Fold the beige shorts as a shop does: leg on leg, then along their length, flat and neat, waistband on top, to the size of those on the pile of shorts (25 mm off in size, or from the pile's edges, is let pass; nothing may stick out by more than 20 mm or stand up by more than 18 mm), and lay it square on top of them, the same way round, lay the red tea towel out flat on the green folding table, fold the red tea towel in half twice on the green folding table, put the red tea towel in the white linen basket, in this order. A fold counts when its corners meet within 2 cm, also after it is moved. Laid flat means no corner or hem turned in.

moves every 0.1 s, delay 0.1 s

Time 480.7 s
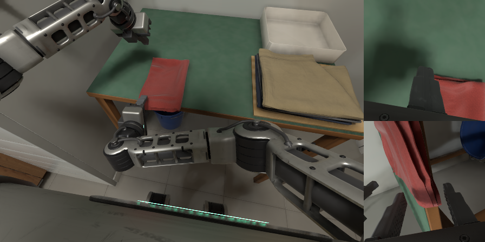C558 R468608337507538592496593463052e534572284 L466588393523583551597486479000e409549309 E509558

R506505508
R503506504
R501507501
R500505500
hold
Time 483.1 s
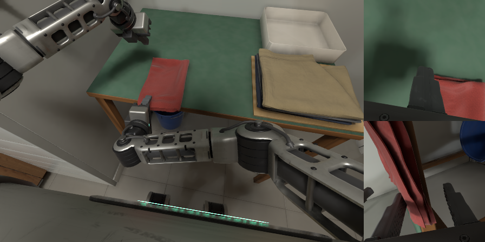C558 R470612340507537593495593463052e536573284 L466588393523583551597486479000e409549309 E509558

hold
R500502500
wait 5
R499501499
R498501499
R496501498
R495501498
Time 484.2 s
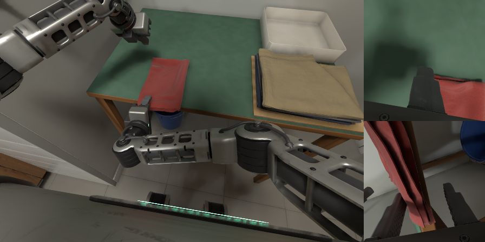C558 R470612340507537593495593463053e535573284 L466588393523583551597486479000e409549309 E509558

R495502498
R495502498
hold
hold
hold
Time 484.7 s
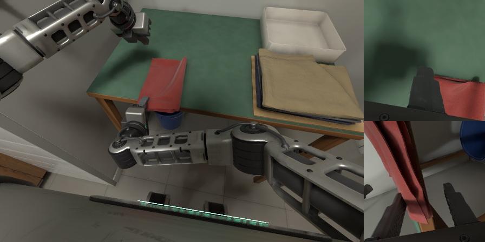C558 R468612339507537593495593463053e533573283 L466588393523583551597486479000e409549309 E509558

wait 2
R499497499
R499492499
R502490500502500500500
R505490500505502499500
R509494498508503499500
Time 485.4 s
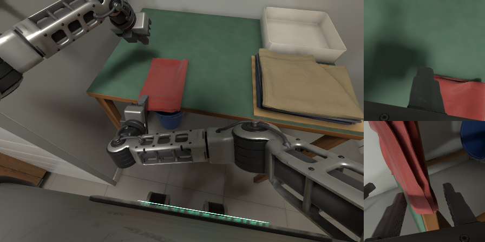C558 R468610339507536593495593464052e534573284 L466588393523583551597486479000e409549309 E509558

R512498496510503499500
R514500496511503499500
R513499498511504499496
R509498499
R505497500
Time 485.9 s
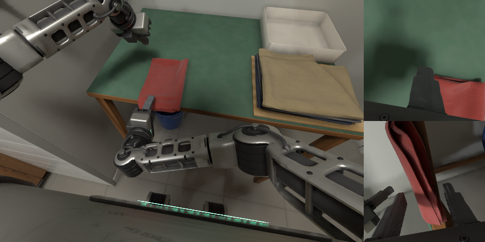C558 R474608337514519597496598481048e535574282 L466588393523583551597486479000e409549309 E509558

hold
R501499501
hold
hold
hold
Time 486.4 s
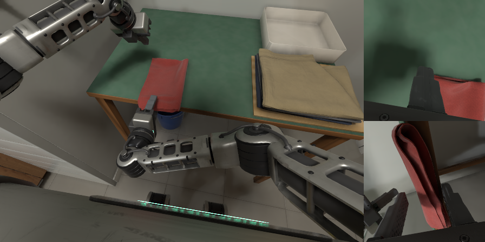C558 R475607338514518597496598483048e536574283 L466588393523583551597486479000e409549309 E509558

hold
R500499499501500500494
hold
R499498499500500500494
R499496499
R499496498500500500494
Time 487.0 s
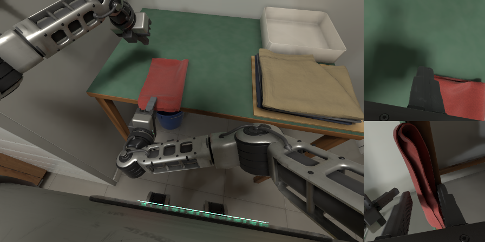C558 R475606337514517597496598483036e536574283 L466588393523583551597486479000e409549309 E509558

R500497497
R500497497500500500495
R500497498
R500497498500500500497
R500498499
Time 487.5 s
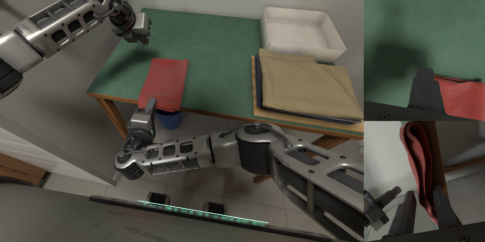C558 R475604336514517597496598483022e536574283 L466588393523583551597486479000e409549309 E509558

R500499500
R500499500
hold
hold
R500501501500500500503
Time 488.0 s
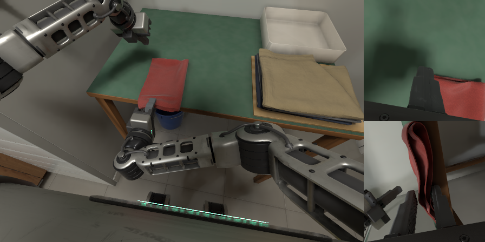C558 R475604335514517597496598483022e536574284 L466588393523583551597486479000e409549309 E509558

R500501502
R500501502
R501501503
R501501504
R501500504
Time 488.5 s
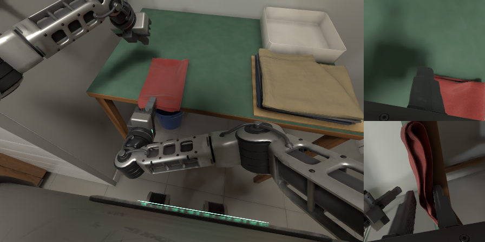C558 R475604337514517597496598483025e536574284 L466588393523583551597486479000e409549309 E509558

hold
hold
R500500500500500500496
hold
hold
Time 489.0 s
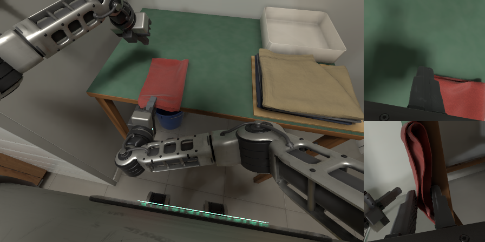C558 R475604337514517597496598483021e536573284 L466588393523583551597486479000e409549309 E509558

hold
R500501500500500500495
R500502500
R500502499500500500494
R500502499
R500502500500500500497
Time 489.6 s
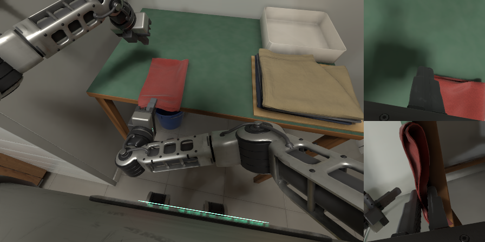C558 R475605337514517597496598483011e536574284 L466588393523583551597486479000e409549309 E509558

R500502500
hold
hold
R500500500500500500497
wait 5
R500498500500500499508
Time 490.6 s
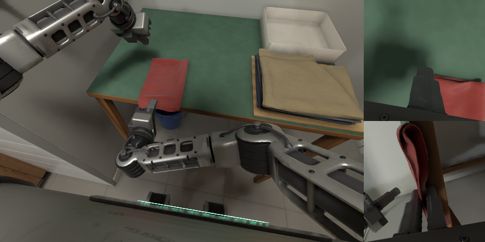C558 R475605337514517597496598483008e536574283 L466588393523583551597486479000e409549309 E509558

R500495501500500499514
R500494500500500500500
R500496499
R499497497
R499498496
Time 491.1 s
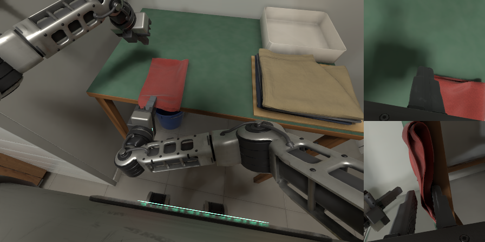C558 R475604337514517597496599483022e537573284 L466588393523583551597486479000e409549309 E509558

R499499494
R499500494
R499500495
R499499496
R499500497
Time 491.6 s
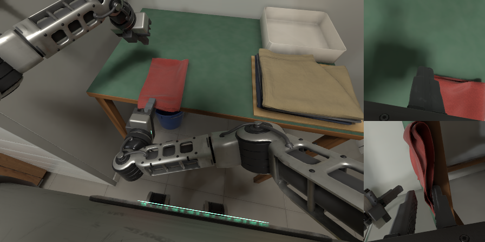C558 R475603334514517597496599483022e536574284 L466588393523583551597486479000e409549309 E509558

hold
R500500500
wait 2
R500501500
R500503500
R500504500
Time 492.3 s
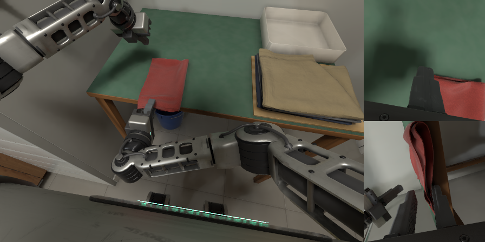C558 R475603334514517597496599483022e536574283 L466588393523583551597486479000e409549309 E509558

R500505500
R500505500
R500505500
R500504500
R500503500
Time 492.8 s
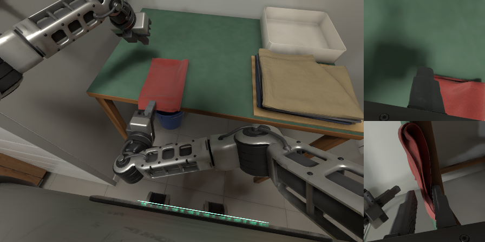C558 R475606334514517597496599483022e536575282 L466588393523583551597486479000e409549309 E509558

R499502500
hold
R500500500
hold
R501500500500500500506
hold
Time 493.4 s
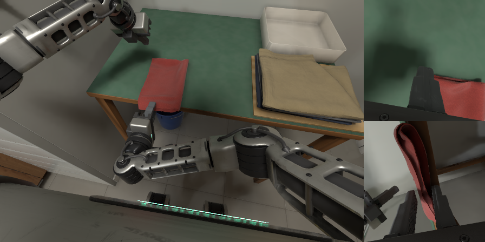C558 R475607334514517597496599483022e535575282 L466588393523583551597486479000e409549309 E509558

hold
hold
R500501501500500500507
hold
R500501500500500500506
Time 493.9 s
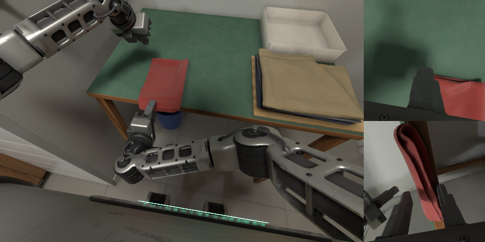C558 R475607334514517597496599483035e535575282 L466588393523583551597486479000e409549309 E509558

R500501500
R500502501500500500505
hold
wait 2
R500501501
R501501503
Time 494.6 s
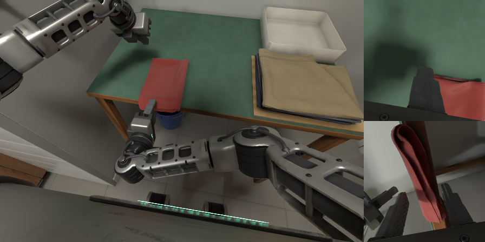C558 R475607334514517597496599483046e535575282 L466588393523583551597486479000e409549309 E509558

R501500504
R501500505
R501501505
R501501505
R501500504
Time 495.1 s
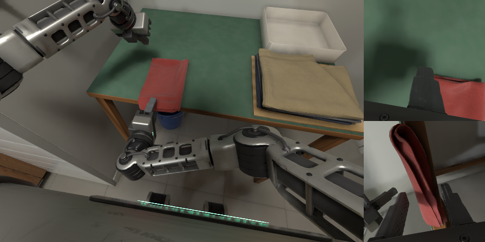C558 R475608336514517597496599483046e535575282 L466588393523583551597486479000e409549309 E509558

R501500503
hold
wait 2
R500500500
R500499500500500500497
R500498500
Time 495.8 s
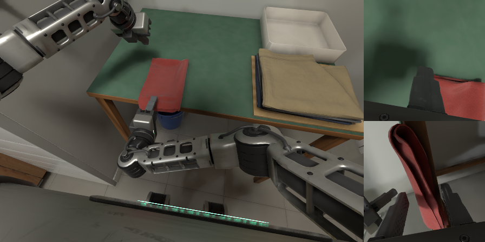C558 R475608338514517597496599483046e536574283 L466588393523583551597486479000e409549309 E509558

R500497500
R500497500
R500497500500500500496
R500497499
R500497499
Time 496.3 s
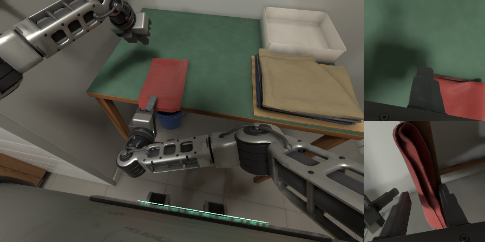C558 R475606338514517597496599483039e536574283 L466588393523583551597486479000e409549309 E509558

R499498499
R500499499
hold
hold
R500500500
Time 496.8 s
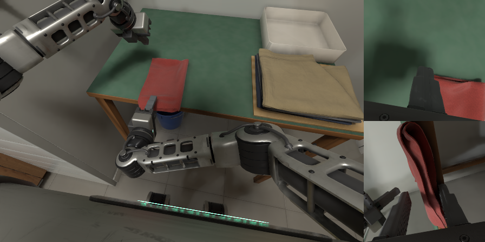C558 R475605337514517597496599483039e536574283 L466588393523583551597486479000e409549309 E509558

hold
R500500500500500500497
R499500499
R499499499
R500499499
R500499498500500500494
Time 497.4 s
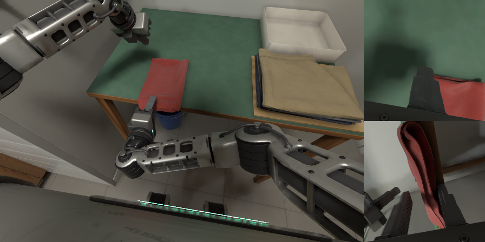C558 R475605337514517597496599483036e536574283 L466588393523583551597486479000e409549309 E509558

R500499498
R499499498500500500497
R499499498
R499498498500500500496
hold
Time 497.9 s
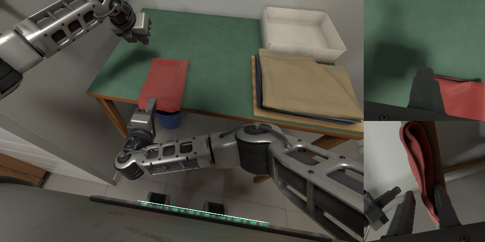C558 R475605336514517597496599483023e536574283 L466588393523583551597486479000e409549309 E509558

R500498499500500500497
hold
R500499500
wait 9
R500500499500500500497
R500500498500500500495
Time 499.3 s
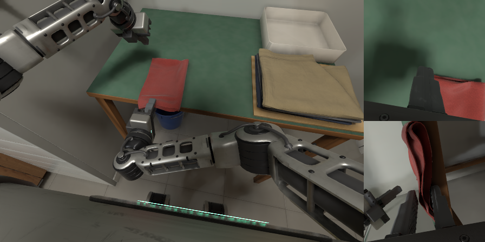C558 R475604335514517597496599483020e536574283 L466588393523583551597486479000e409549309 E509558

R500501497
R500501497500500500497
R499501498
R499501498
hold
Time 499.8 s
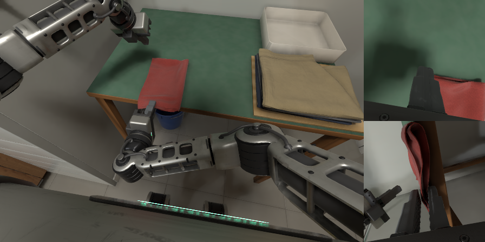C558 R475604334514517597496599483012e536574283 L466588393523583551597486479000e409549309 E509558

hold
hold
R500502500500500500496
R500503500
R500503499500500500497
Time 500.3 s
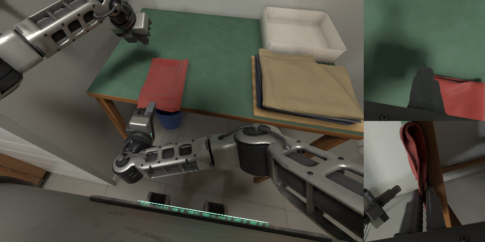C558 R475605334514517597496599483007e536574283 L466588393523583551597486479000e409549309 E509558

hold
hold
hold
hold
R500500500500500500504
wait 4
R500500499
R499500498
R499500497
R499500497
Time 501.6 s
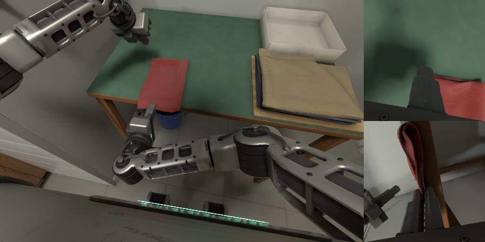C558 R474606333514517597496598483004e535575282 L466588393523583551597486479000e409549309 E509558

R499500497
R499500497
hold
R500500499
hold
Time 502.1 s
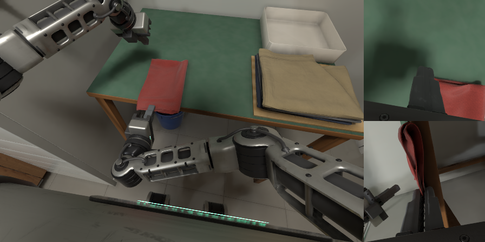C558 R474606332514517597496598483004e535575282 L466588393523583551597486479000e409549309 E509558

hold
R500500499
R500500497
R499500496
R499500495
R499500495
R499500495
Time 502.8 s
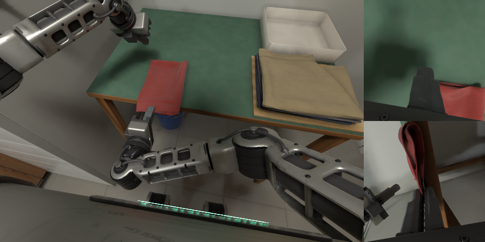C558 R474606330514517597496598483004e535575281 L466588393523583551597486479000e409549309 E509558

R499500496
R499500497
R499500498
hold
hold
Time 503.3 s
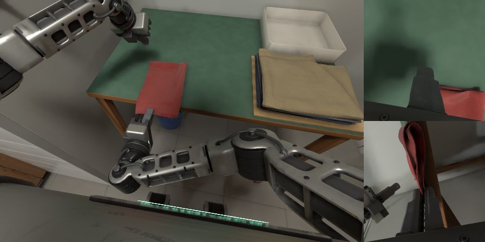C558 R473606328514517597496598483004e534576281 L466588393523583551597486479000e409549309 E509558

hold
R501499501500500500510
R501497501500500500524
hold
R500499502500500500510
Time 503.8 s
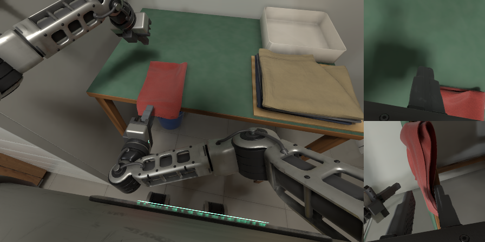C558 R473605328514517597496598483028e535576281 L466588393523583551597486479000e409549309 E509558

R500502503
R501504503500500500510
R501505502
R501505503500500500508
R500505503
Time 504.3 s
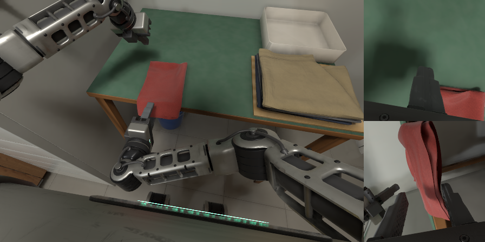C558 R474606330514517597496598483056e535576281 L466588393523583551597486479000e409549309 E509558

R500505503500500500507
R501504503
R501503503500500500505
R501503503
R500503503500500500504
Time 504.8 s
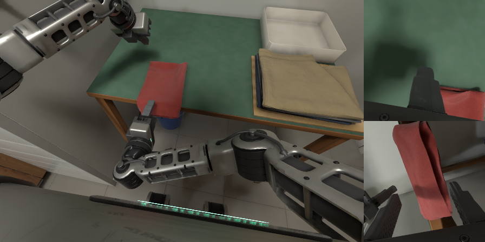C558 R474609332514517597496599483068e535576281 L466588393523583551597486479000e409549309 E509558

R500503503
R500502502
hold
hold
hold
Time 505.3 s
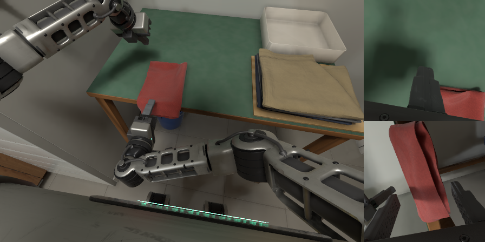C558 R474610333514517597496599483072e534576281 L466588393523583551597486479000e409549309 E509558

hold
hold
hold
hold
hold
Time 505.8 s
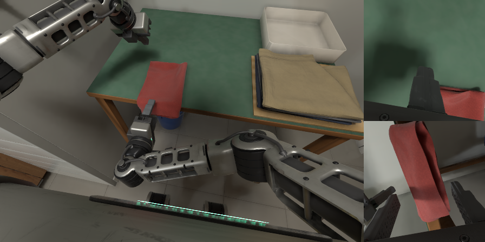C558 R474610333514517597496599483072e534576281 L466588393523583551597486479000e409549309 E509558

hold
hold
hold
hold
hold
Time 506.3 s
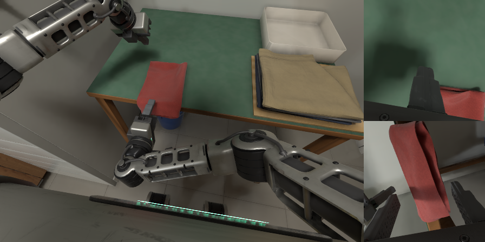C558 R474610333514517597496599483072e534576281 L466588393523583551597486479000e409549309 E509558

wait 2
R501501503
R502501506
R502501508
R502501508500500500503
R502501509
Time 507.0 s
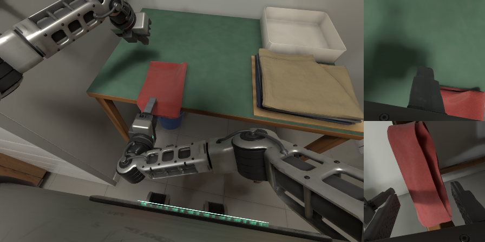C558 R475610335514517597496599483072e535576281 L466588393523583551597486479000e409549309 E509558

R502500511
R502500511
R502500511
R502500510
R502499509
